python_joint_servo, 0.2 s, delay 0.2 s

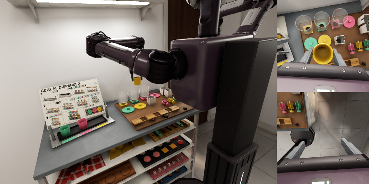R joints 7 144 -8 103 -77 52 98, 361 -470 1210, 0 0 -100, 7 -100 0, 110. L joints 112 37 -100 107 -73 -3 -35, 544 93 1075, 41 -12 -91, -28 -96 0, 56. Torso joints 747. Base. Camera -351 521 1355, 84 -40 -36, -46 -88 -8
right.servo_j([0.127, 2.508, -0.138, 1.792, -1.347, 0.911, 1.702])
right.gripper.move(0.110)
left.servo_j([1.956, 0.638, -1.751, 1.870, -1.273, -0.051, -0.613])
left.gripper.move(0.056)
torso.move(0.747)
base.move(0.000, 0.000, 0.000)

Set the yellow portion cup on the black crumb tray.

right.servo_j([0.126, 2.510, -0.138, 1.790, -1.348, 0.912, 1.701])
left.servo_j([1.974, 0.900, -1.822, 1.978, -1.274, -0.103, -0.630])
left.gripper.move(0.051)
